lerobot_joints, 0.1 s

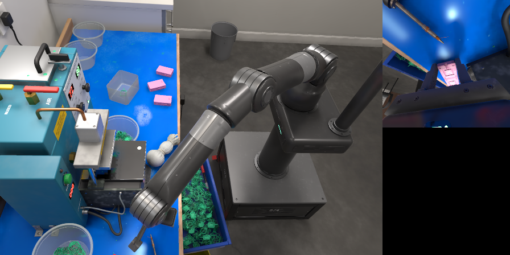R joints -38 70 14 43 -21 83 -25, 610 481 18, -8 -27 -96, 96 -26 -1, 44. Camera 591 801 856, -9 -62 -78, -100 4 8
{"j1.pos": -38.1, "j2.pos": 70.0, "j3.pos": 14.0, "j4.pos": 43.3, "j5.pos": -21.0, "j6.pos": 82.9, "j7.pos": -24.7, "grip.pos": 40}

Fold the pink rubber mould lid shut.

{"j1.pos": -34.4, "j2.pos": 61.9, "j3.pos": 16.5, "j4.pos": 57.9, "j5.pos": -19.8, "j6.pos": 69.0, "j7.pos": -25.2, "grip.pos": 38}
